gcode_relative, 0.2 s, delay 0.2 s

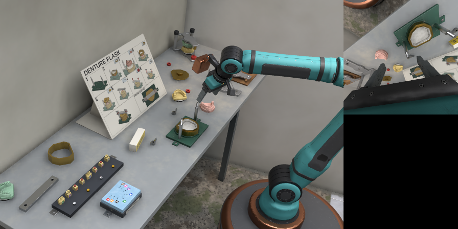R 408 202 156, 38 0 -92, 2 100 1, 84. Camera -508 1388 1142, 55 -59 -59, -69 -72 8

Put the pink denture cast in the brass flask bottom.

G91 G1 X16.0 Y-22.0 Z-4.9 A0.8 B4.3 C-6.2 S84.0
